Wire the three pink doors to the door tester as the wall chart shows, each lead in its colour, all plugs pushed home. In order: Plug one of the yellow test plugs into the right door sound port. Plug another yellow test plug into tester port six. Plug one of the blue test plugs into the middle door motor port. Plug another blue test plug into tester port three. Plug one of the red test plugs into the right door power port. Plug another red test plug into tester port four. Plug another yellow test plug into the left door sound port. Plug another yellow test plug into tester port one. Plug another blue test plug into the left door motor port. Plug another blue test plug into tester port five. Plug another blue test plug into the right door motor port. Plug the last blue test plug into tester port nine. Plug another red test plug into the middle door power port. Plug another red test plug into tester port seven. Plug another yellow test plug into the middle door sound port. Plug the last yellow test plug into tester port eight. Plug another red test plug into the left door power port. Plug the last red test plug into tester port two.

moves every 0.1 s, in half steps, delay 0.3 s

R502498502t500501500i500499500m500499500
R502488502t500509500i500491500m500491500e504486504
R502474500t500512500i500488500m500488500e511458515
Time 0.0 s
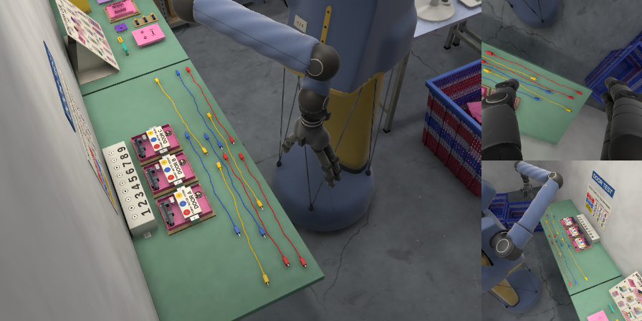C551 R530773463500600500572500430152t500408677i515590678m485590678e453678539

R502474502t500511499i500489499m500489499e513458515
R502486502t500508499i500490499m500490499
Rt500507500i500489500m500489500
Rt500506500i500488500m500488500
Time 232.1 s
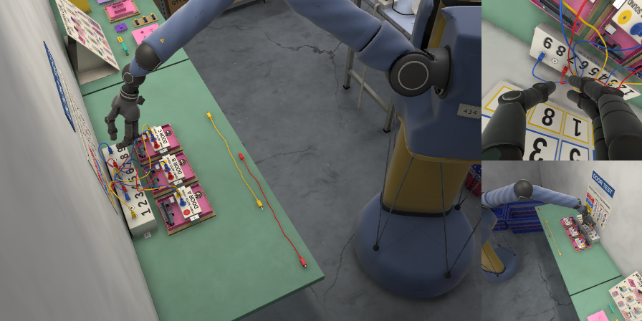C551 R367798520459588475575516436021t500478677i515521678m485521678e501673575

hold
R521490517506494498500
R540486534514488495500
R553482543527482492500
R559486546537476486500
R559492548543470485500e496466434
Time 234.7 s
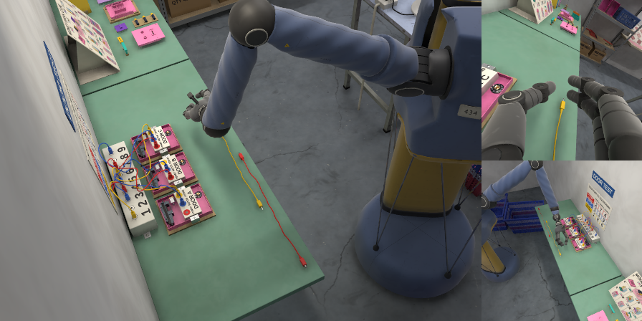C551 R433814576467547582578465552020t500478677i515521678m485521678e496666492

R511552509
R504526500
R502508500
hold
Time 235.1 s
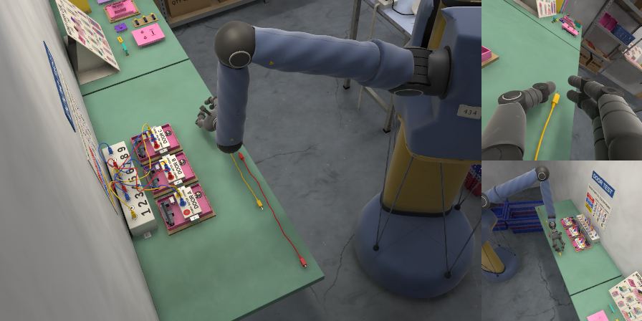C551 R439831581463541584574458553020t500478677i515521678m485521678e483687497

R502498502
hold
hold
R502498500
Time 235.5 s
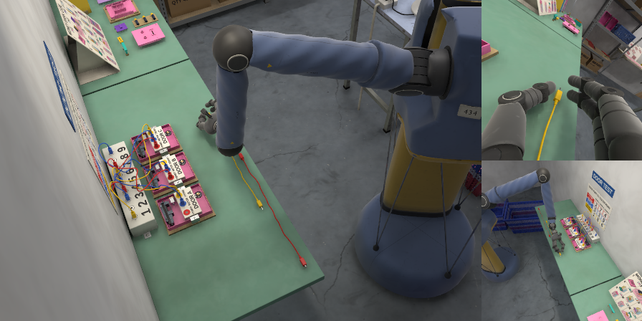C551 R439832581463541584574458553020t500478677i515521678m485521678e483689497

R500500500
hold
R502498502
hold
hold
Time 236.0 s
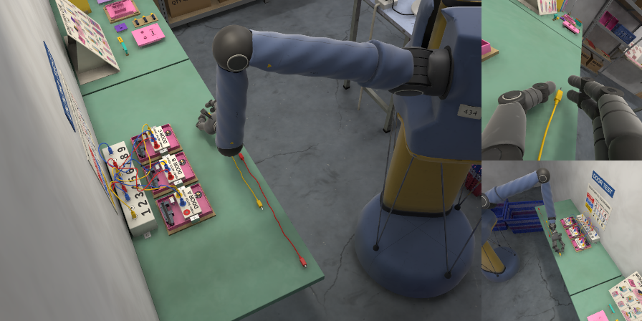C551 R439833581463541584574458553020t500478677i515521678m485521678e483689497

R508506504t500502500m500499500
R512516507500500502500t500506498i500496499m500496499
R510520507t500503499i500498499m500498499
R504518504t500506498i500495499m500494499
R502512502t500500501i500500501m500499500
R502508502t500503499i500498499m500497499
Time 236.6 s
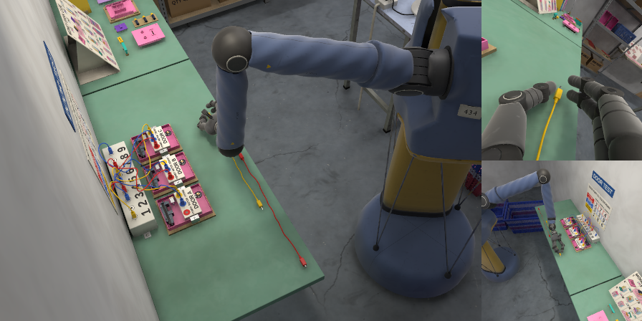C551 R440835582463541584574459553015t500481676i515519678m485519678e481692499

R504506502t500497501i500501501m500502501
R502506502
R502502500
R502500500
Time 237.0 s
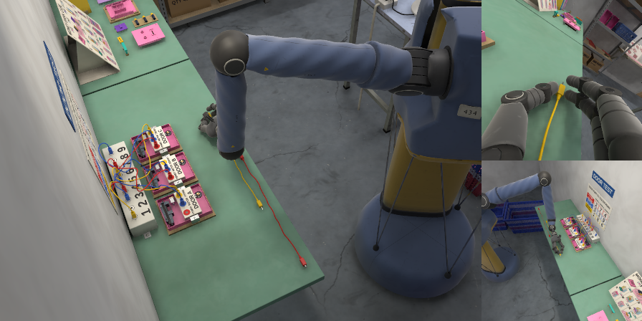C551 R440838582463540584574458553010t500483675i515517677m485516677e480695500

Rt500497501
hold
Ri500509500m500488497
Rm500485494
Rt500516495i500507500m500485494
Rt500519492m500485493
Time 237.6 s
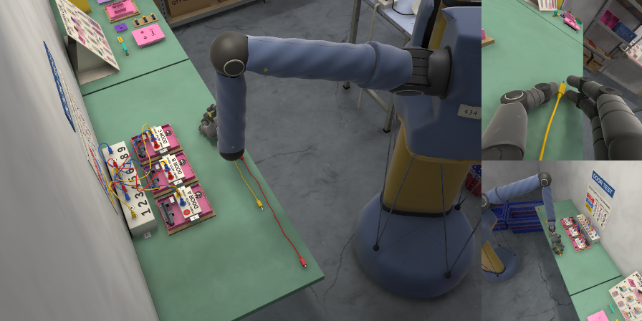C551 R440839582463540584574459553013t500483676i515518678m485518678e480695500

hold
Rm500483492
Rt500513494
hold
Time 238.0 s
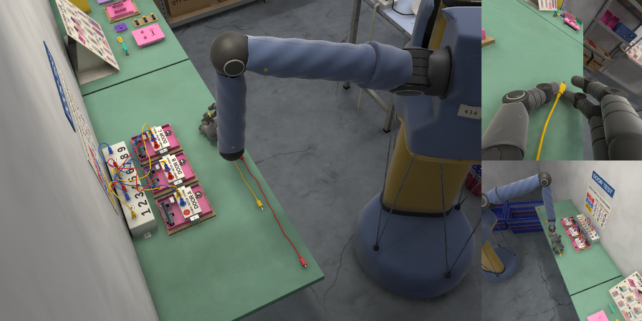C551 R440839582463540584574459553010t500487675i515526678m485513677e480695500

hold
hold
R500478500498502502500
R498456496494504504500
R493438488482512507500
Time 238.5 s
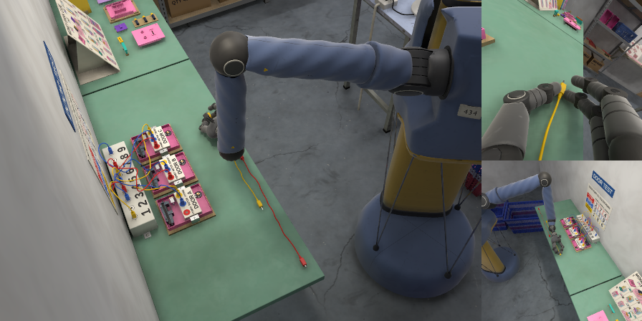C551 R440839582463540584574458553009t500488674i515526678m485513677e480695500

R489432481469522510500
R483434477461530514500
R480442473457532515500
R476448468455532515500
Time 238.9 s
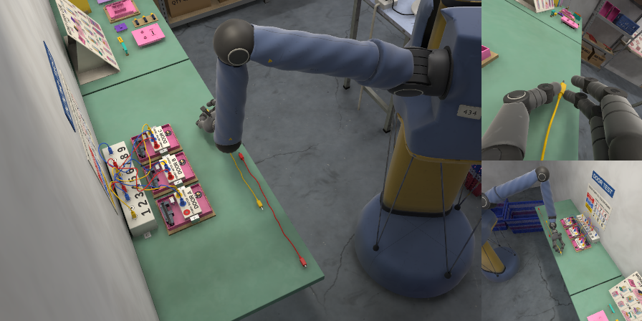C551 R439829580468549581580469551009t500488674i515526678m485513677e487678500

R476450464455532515500
R474454460455532515500
R474458458455532515500
R473464456453534515500
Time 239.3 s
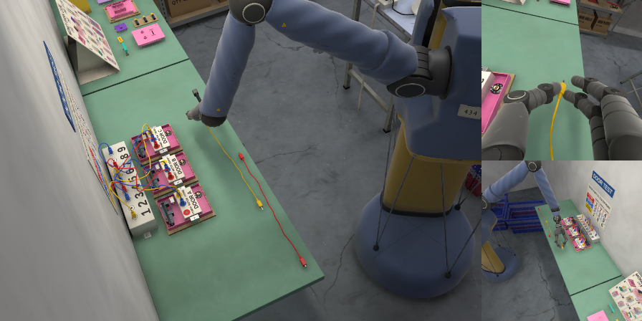C551 R434818572479570568593493536009t500488674i515526678m485513677e499657512

R473468456453534515500
R473472456455532515500
R471474454455532515500
R471480450455532517500
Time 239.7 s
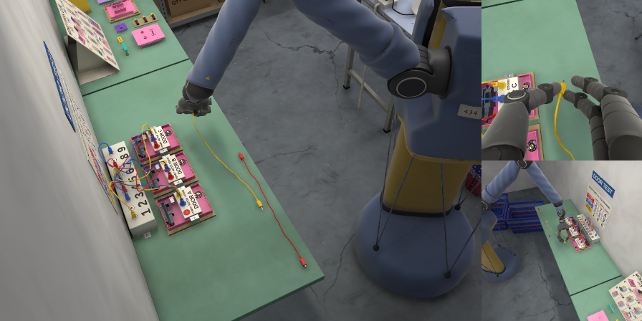C551 R428811562484587546599513511009t500488674i515526678m485513677e509646532

R471482450455532517500
R473486448453532517500
R473490450453532517500
R471496448455532517500
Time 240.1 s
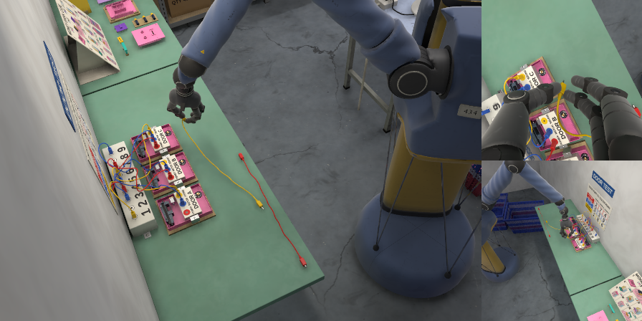C551 R421807551481596520595523481009t500488674i515526678m485513677e515644555

R469500446455530515500
R466508440459528516500
R460518433463526514500
R458538435475518511500
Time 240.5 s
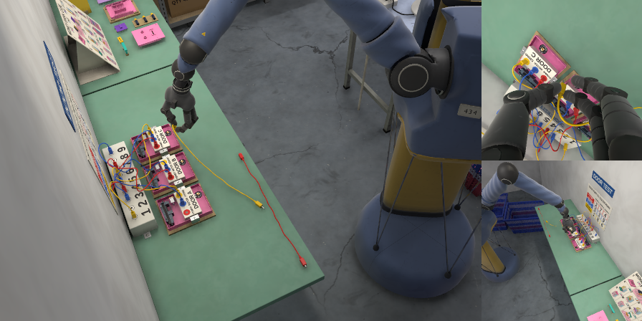C551 R414806539471595493584522451009t500488674i515526678m485513677e520652579

R457556443
R472558460
R485546481
R498524496
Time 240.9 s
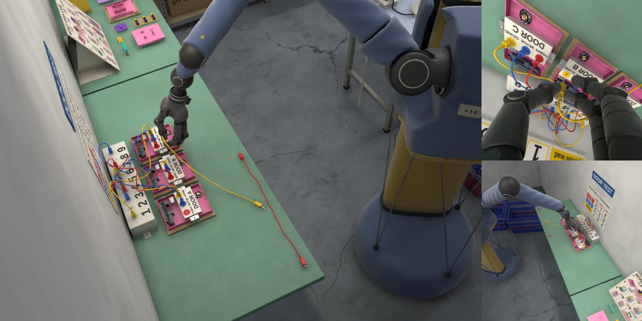C551 R405813526463591480576517437009t500488674i515526678m485513677e513665586

hold
hold
hold
hold
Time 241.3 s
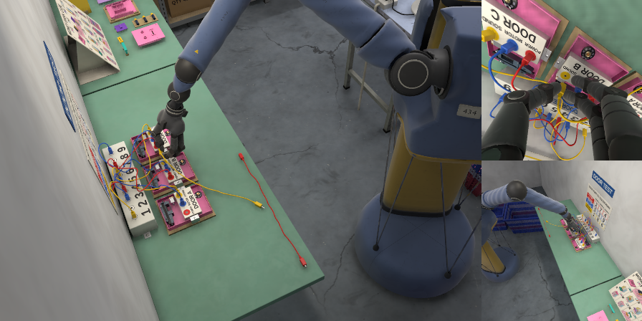C551 R403820523463591480576517437009t500488674i515526678m485513677e508669584

hold
Ri500490499
Ri500485495
Ri500485495
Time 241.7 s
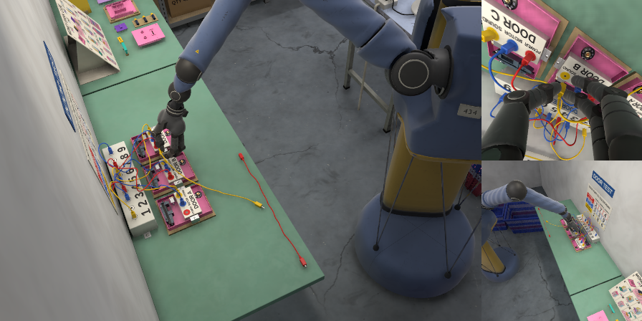C551 R403820523463591480576518437009t500488674i515526678m485513677e508669584

Ri500485494
Ri500486494
Ri500487494
Ri500491495
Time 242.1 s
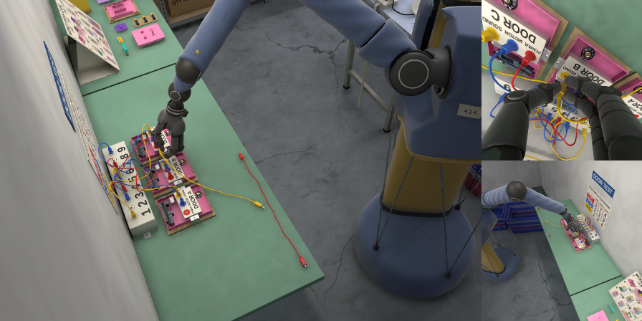C551 R403820523463591480576518437001t500488674i515510673m485513677e508669584

hold
hold
hold
R502500498505500490500
R500506498507500484500
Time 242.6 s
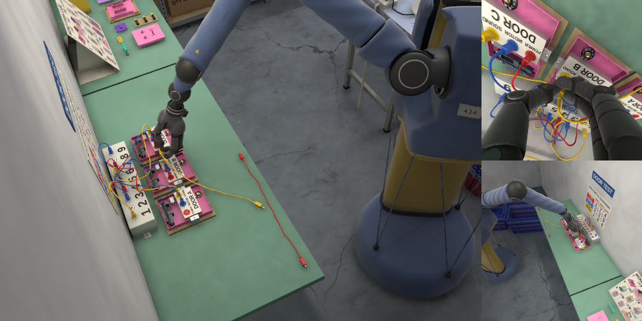C551 R403820523463591480576518437000t500488674i515500668m485513677e508669584

R498508496505500488500
R500506500
R502504500
R502504500502500500500
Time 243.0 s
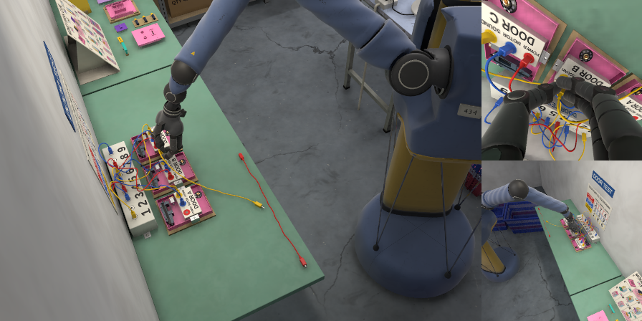C551 R403822523470594483577514438000t500488674i515500668m485513677e505670580

R500504498
R498506498
R500508498
R502508500
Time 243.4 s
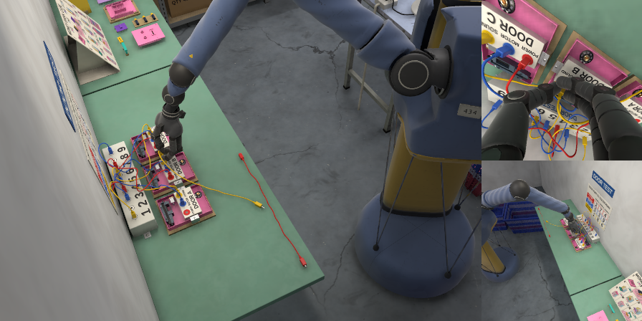C551 R402824523470594484577514438000t500488674i515500668m485513677e504671579

hold
hold
hold
R500502500
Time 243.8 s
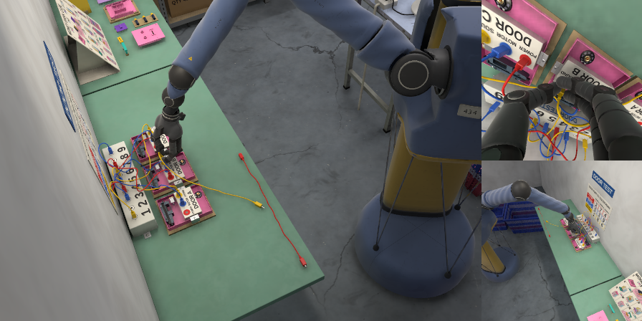C551 R402825523470594484577514438000t500488674i515500668m485513677e503672579

R500506500
R500508500
R500510500
R500508500
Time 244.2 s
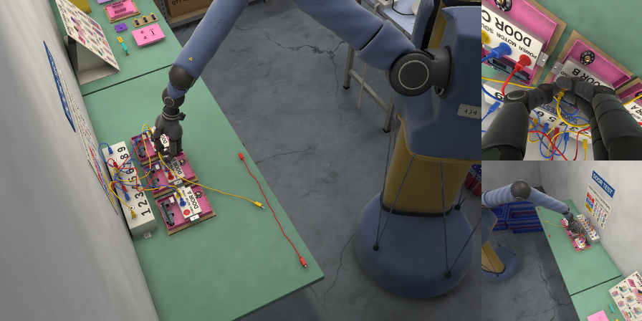C551 R402826523470594484577514438000t500488674i515500668m485513677e503672579

R500512498
R500514498
R500516498
R500518498
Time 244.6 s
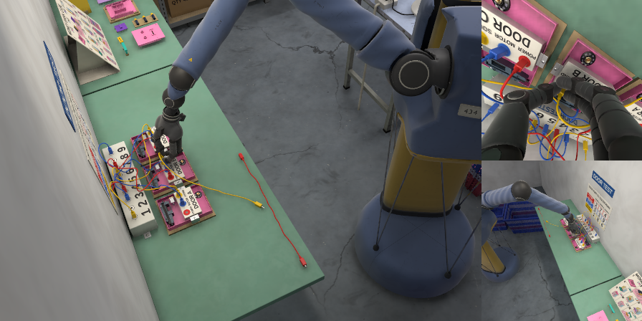C551 R402827523470594484577514438000t500488674i515500668m485513676e503673579

R500520498
hold
Ri500496499
hold
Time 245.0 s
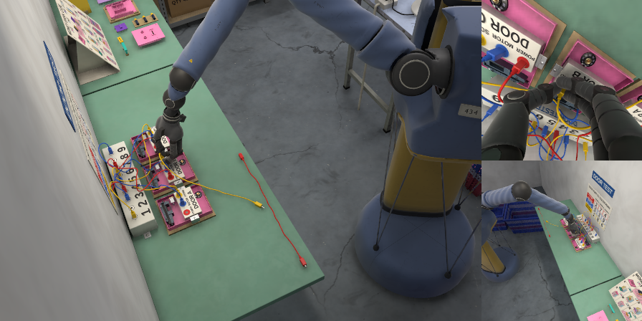C551 R402828523470594484577514438000t500489674i515500668m485513676e502674579

hold
R500502500t500506498i500499499m500491497
R500494502t500501500i500501500m500499500
R504478502t500499500i500502500m500501500
R512458505t500497500i500503500m500502500
R524428505i500503500
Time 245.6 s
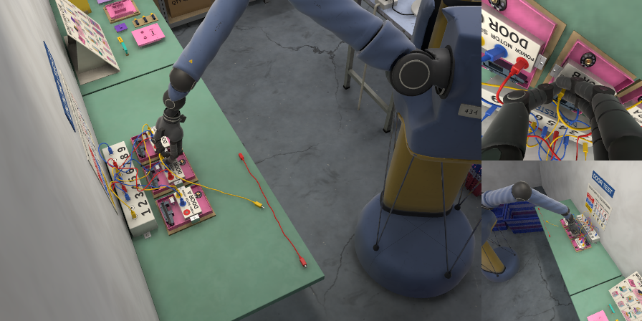C551 R402828523470594484577514438000t500488674i515499669m485514676e502674579

R538408502500500498500t500496500i500505502
R555408489499506488500t500495502i500511506m500502501
R568420474498514474500t500495502i500513507m500503501
R572444462496520462500t500496502i500512506m500503501e502476472
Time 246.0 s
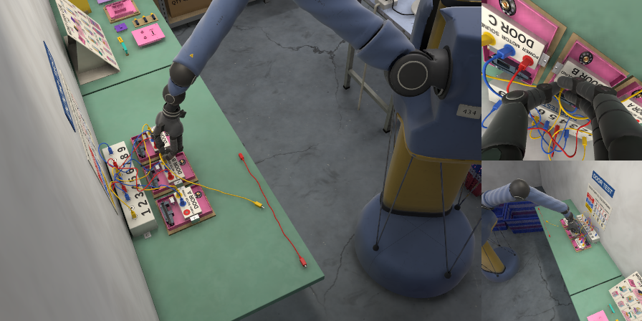C551 R405818524470594484577514438001t500485674i515502669m485516676e510664581

R575464454497524454500t500497501i500508504m500503501e482496467
R575480452497526450500i500505502e470514468
R577488451495526450500i500503501
R579494451495526450500t500499500
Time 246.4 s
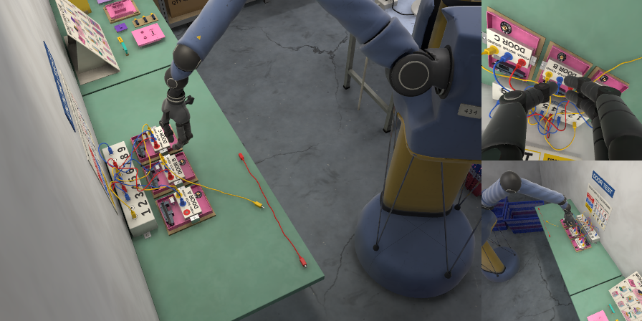C551 R418804520484597485572501431013t500480676i515514676m485518677e515657580

R579498451495524448500i500502500
R579504451495524448500
R577512451497526450500
R577516451497526450500
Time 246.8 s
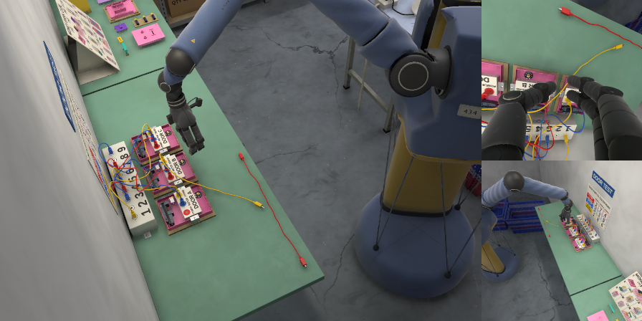C551 R437801508519596481551474418019t500479676i515519678m485520678e509662576

R577518451495526448500
R575524450495526448500
R573528452495526450500e463584516
R569532456495524454500e471572512
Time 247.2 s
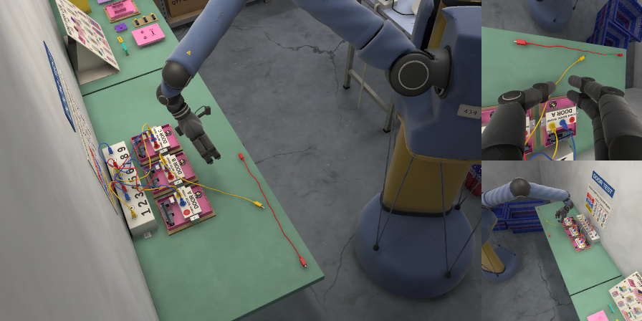C551 R454803498547584473522459412020t500478676i515521678m485520678e502675579

R565532460497522458500e477574519
R558536461496520460500e477584523
R550540467496520464500e480588525
R548542469496518468500e484588527
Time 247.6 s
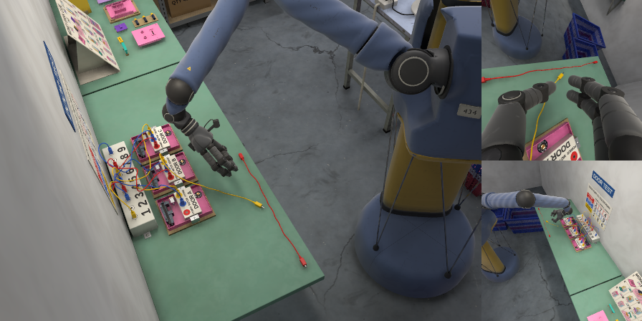C551 R469809488567563460490454412020t500478676i515521678m485520678e497690585

R546556467495514476500e481584513
R544574467497508488500e476578497
R532572474
R515554487500502500500
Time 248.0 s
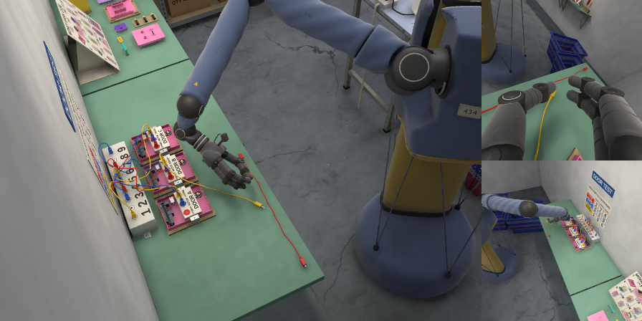C551 R480818481575544450468458415020t500478676i515521678m485520678e494706590

R504530496
R502512500
hold
hold
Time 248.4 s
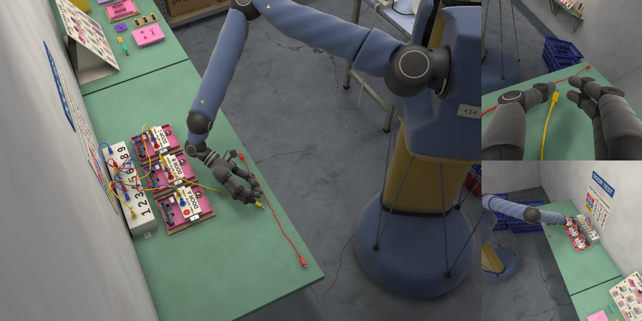C551 R485831476575540448464458416020t500478676i515521678m485520678e491715588

R502506498t500501500i500499500m500499500
R502516494t500502500
R502520496500498500500t500507498i500496499m500495499
R502516498t500501500i500499500m500499500
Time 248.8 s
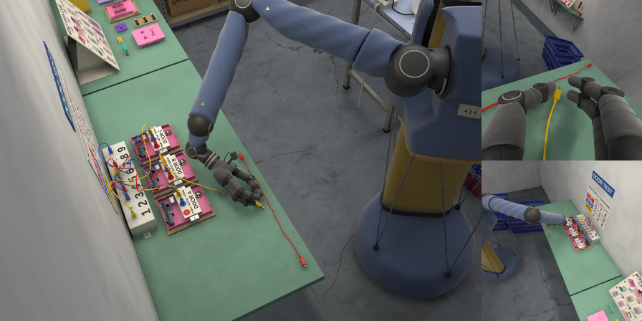C551 R485832476575541448464458417020t500478676i515521678m485520678e490715587

R502512500t500506498i500496499m500495499
R502510500t500498501i500500501m500501501
R502508500i500500501
R502504500
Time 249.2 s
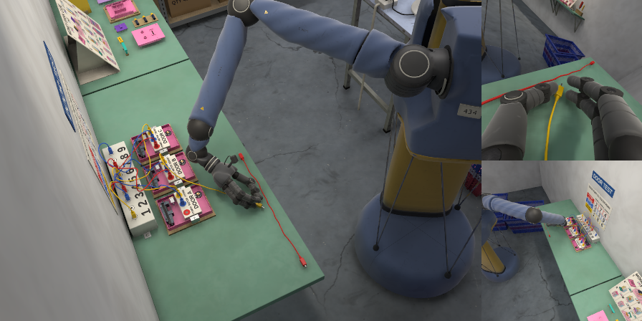C551 R485837475575541448465458416013t500482676i515519677m485518678e489717585

R502502500m500501500
Rt500497501
hold
Rt500496502
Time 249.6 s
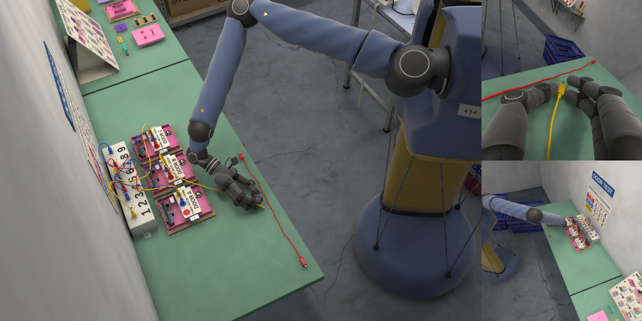C551 R485838475575540448465458416013t500483675i515518678m485518678e488718584

Rt500499501i500508500m500494500
Rt500498502
Rt500497503m500495500
Rt500496503
Rt500494503m500497499
Rt500493503m500496499
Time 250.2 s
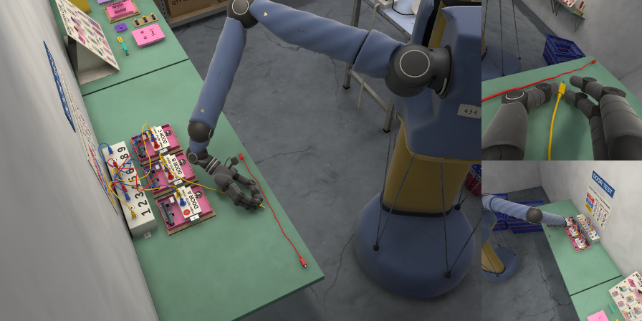C551 R485838476575540448465459416014t500484676i515525678m485514678e488718584

Rt500492502m500495498
Rt500491501m500494498
Rt500491500
Rt500491500
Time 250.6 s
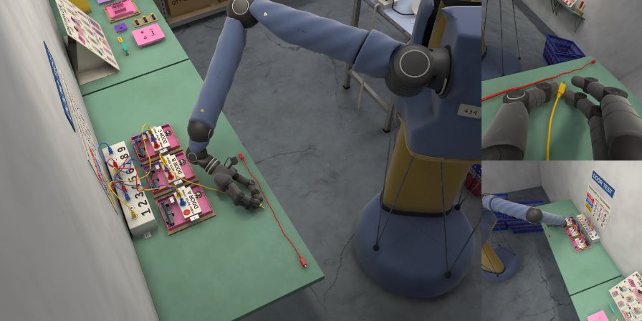C551 R485838476575540448465458416014t500483677i515526678m485513678e488718584

Rm500497499
Rt500493502m500499499
Rt500495504m500502500
Rt500506503m500491495
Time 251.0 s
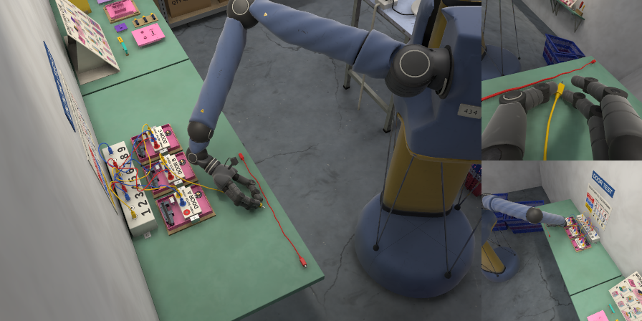C551 R485838475575540448465458416015t500481675i515526678m485510677e488718584

Rt500520491m500485493
Rt500521487
Rt500519488
Rt500515491
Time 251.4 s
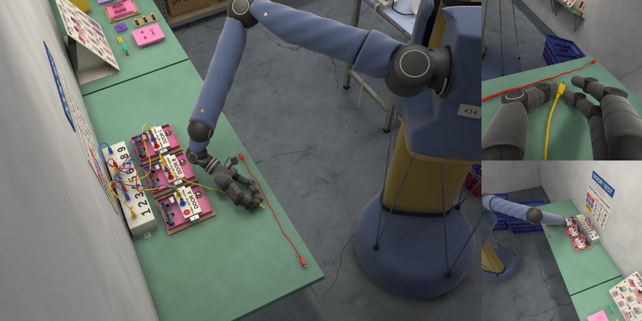C551 R485838476575540448465458416012t500485677i515526678m485511677e488718584

Rt500512494m501481492
Rt500511494m501480492
Rm501481492
Rm501481492
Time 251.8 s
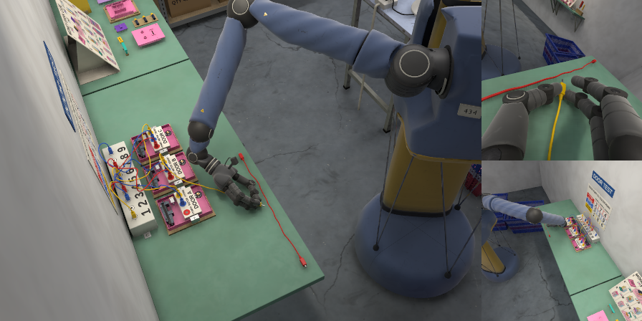C551 R485838476575541448465458416008t500489672i515526678m485514678e488718584

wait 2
R498480500
R490456503500500502500
R473438512499496510500e510466507
R459430520501492518500
R443428523500488528500e507432480
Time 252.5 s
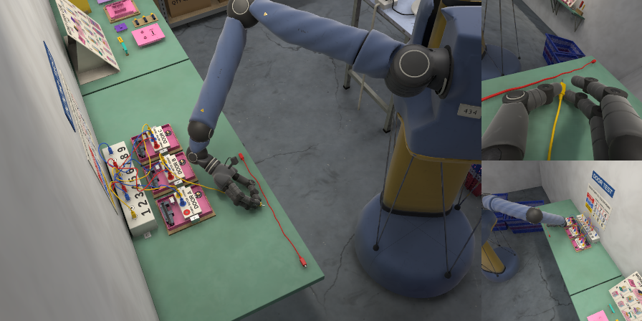C551 R484836476575541448465458416009t500489672i515526678m485514678e489716586

R430432526500486538500e509436481
R422436529499484542500e509446485
R420442533499482542500e505448476
R418450535501482544500e506438466
